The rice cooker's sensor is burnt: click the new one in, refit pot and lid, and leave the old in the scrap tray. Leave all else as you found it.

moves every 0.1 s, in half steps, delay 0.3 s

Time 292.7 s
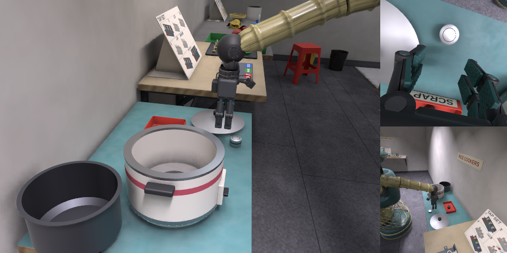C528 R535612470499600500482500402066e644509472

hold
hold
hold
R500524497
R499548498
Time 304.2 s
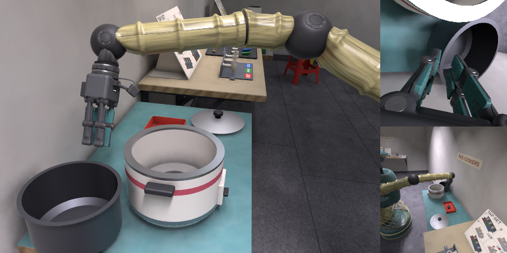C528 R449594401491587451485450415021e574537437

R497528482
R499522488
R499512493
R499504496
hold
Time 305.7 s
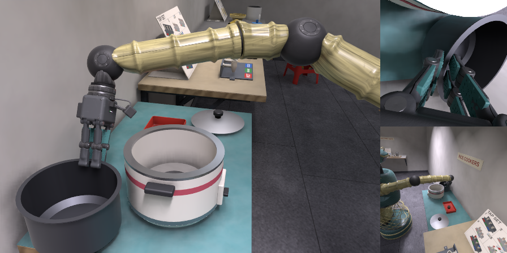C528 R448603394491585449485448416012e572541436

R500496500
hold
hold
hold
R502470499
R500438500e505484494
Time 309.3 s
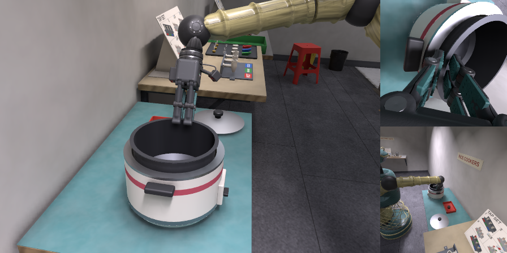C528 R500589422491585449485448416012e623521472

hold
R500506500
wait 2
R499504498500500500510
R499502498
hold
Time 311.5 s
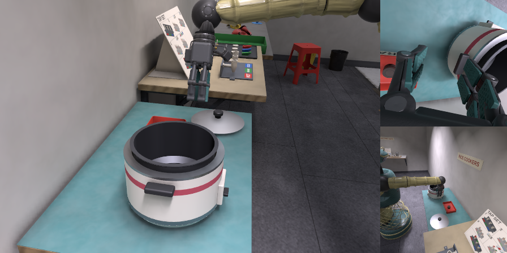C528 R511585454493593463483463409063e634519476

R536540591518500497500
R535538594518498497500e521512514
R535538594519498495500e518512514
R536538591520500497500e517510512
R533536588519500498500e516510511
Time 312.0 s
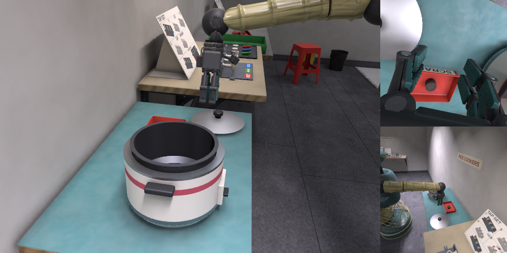C528 R520597479496598479482479404063e641521480

R531532582518500497500e512510509
R523526563513500497500
R516518541509500498500
R508506519507500499500
hold
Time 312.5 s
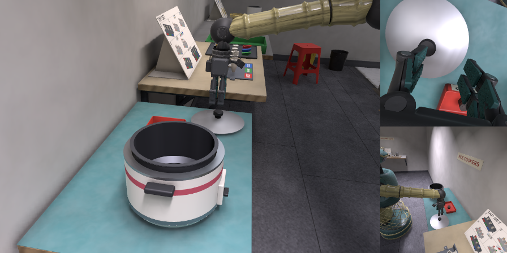C528 R530607505499600495482495402063e646525484

hold
hold
R500500500
hold
R500514497
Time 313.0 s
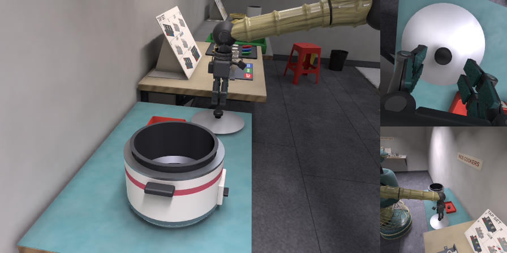C528 R532609510500600500482500402063e646525484

R500538497
R500556500
R500560500e491526512
R500548500
R500532500
R499518498500500500500
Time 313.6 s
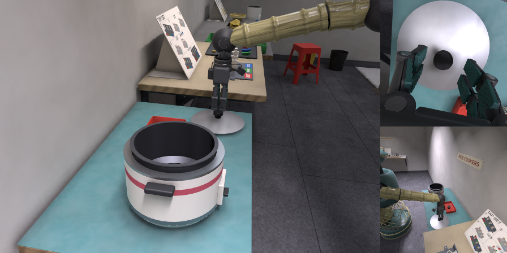C528 R532617510500600500482500402063e645527485

R500508497
hold
R500500500
R499500498500500500460
R499498498500500500460
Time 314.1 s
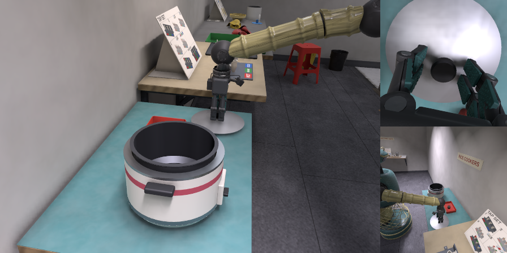C528 R532625510500600500482500402064e644531486

R500498497500500500460
R502498499500500500460
R500500500500500500490
R500500500500500500490
R499500498500500500490
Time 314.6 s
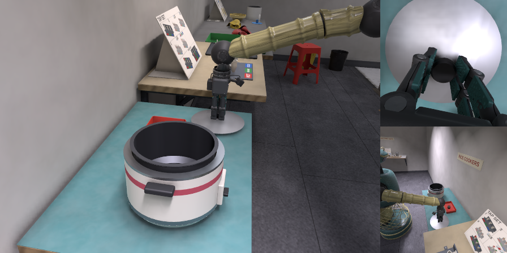C528 R532625510500600500482500402034e644531486

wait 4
R499472498
R499442496
R495416484e510472487
R490408467e508468484
R481414446e497460477
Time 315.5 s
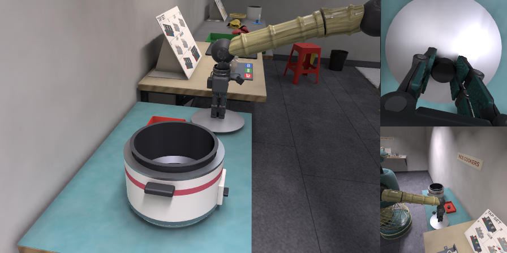C528 R532622511500600500482500402034e644530486

R476426427e489458473
R472436415e485460471
R471444414e481464469
R471448414e478464469
R471448411e478466469
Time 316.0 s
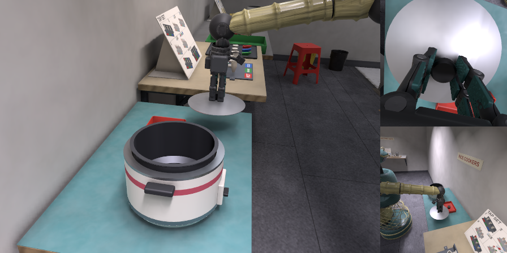C528 R527600497500600500482500402034e645520480

R471444411e479464466
R470446412e476466463
R470448412e475468461
R471450411e475468461
R471452411e472470461
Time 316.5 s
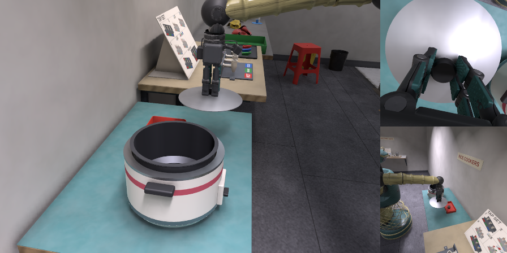C528 R520586473500600500482500402034e639510472

R470460409e469472461
R469476405e467478460
R468486401e462480458
R467494399e458482456
R466496397e457484455
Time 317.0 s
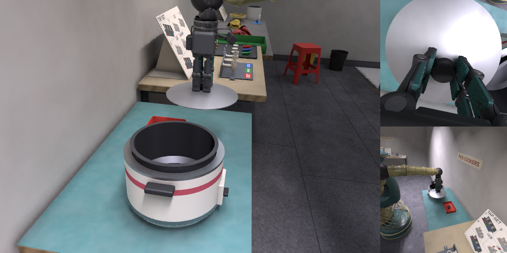C528 R512574448500600500482500402034e631502460

R467500399e456486453
R467500402e458488452
R467498399e456490450
R470498402e456492450
R473506417e462496458
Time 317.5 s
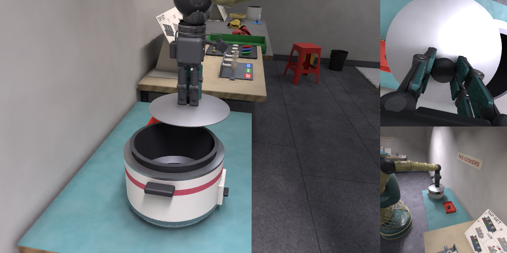C528 R503573421500600500482500402034e620497448

R479514438
R489528466
R496538488
R500536497
R500524500
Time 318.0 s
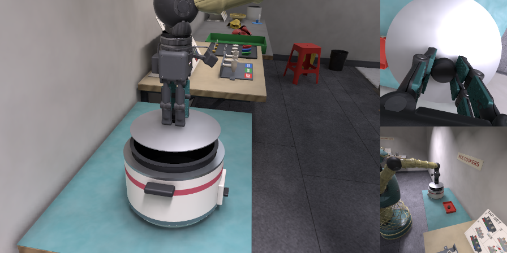C528 R496576399501600500482500402034e609495435

R500514500
R500508500
hold
hold
R500504500500500500540
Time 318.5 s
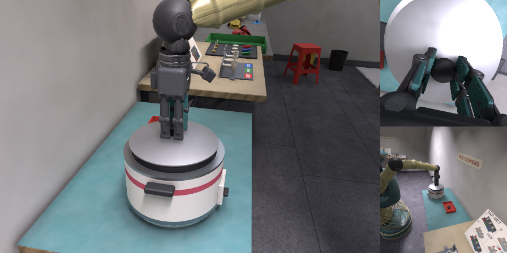C528 R495583398500600500482500402034e606496435

R500502500500500500540
R500498500500500500540
R502492499500500500540
R502472499500500500537e507496502
R502450499e513490500
R509424498e524480494
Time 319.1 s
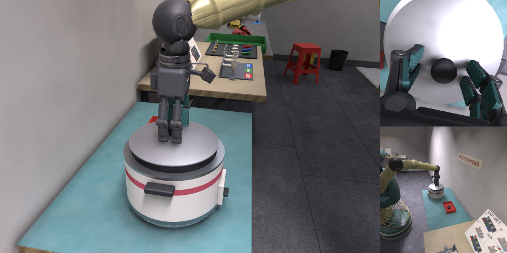C528 R495583398500600500482500402075e606497435

R516410495e531474491
R524408494e537472492
R529420495e536472495
R525438496e529478495
R518458497e520486497
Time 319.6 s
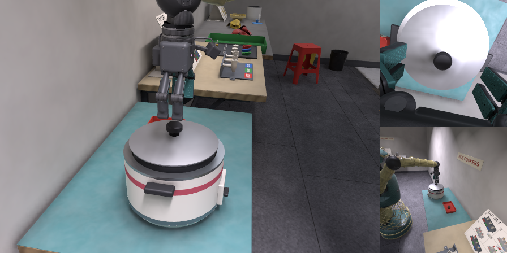C528 R497567398500600500482500402112e611492434

R508480497
hold
hold
hold
hold
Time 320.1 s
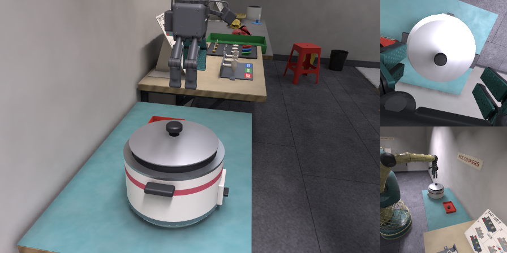C528 R503553397500600500482500402112e617487433

hold
R500500500
hold
hold
hold
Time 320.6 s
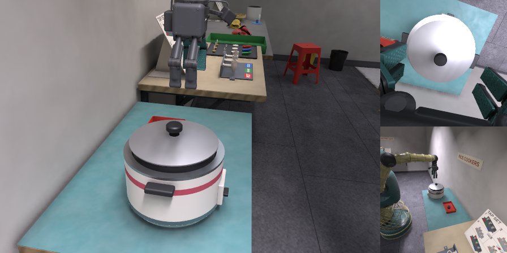C528 R503553397500600500482500402112e617487433

hold
hold
hold
hold
hold
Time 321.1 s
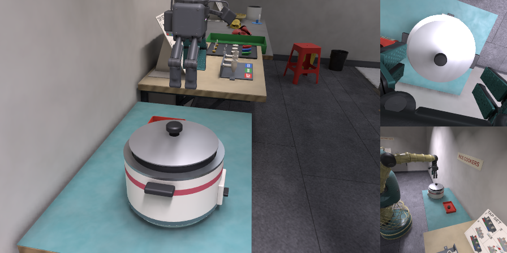C528 R503553397500600500482500402112e617488433

done
